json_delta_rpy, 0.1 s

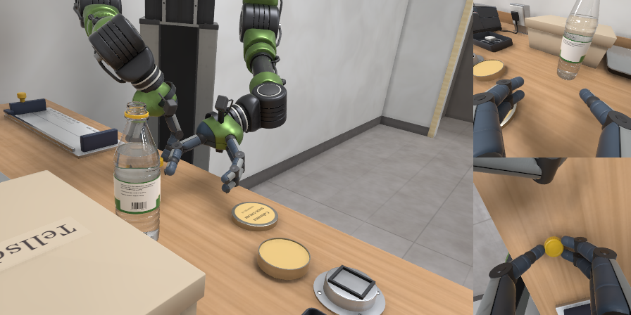R 505 -18 38, 10 4 -99, 54 -84 2, 24, tips 0 -19 145, 12 22 146, -12 21 146. L 641 67 65, 86 -34 -39, -37 -93 2, 86, tips 0 52 145, 12 -51 146, -12 -51 146. Camera 1259 49 359, -92 12 -38, 9 99 8

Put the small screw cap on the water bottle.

{"right": {"position": {"x": 14.0, "y": -2.3, "z": 18.7}, "rotation": {"roll": 0.5, "pitch": -0.9, "yaw": 0.0}, "grip": 0.07}, "left": {"position": {"x": 5.5, "y": -5.8, "z": 2.0}, "rotation": {"roll": -0.5, "pitch": -1.5, "yaw": 0.8}, "grip": 0.69}}
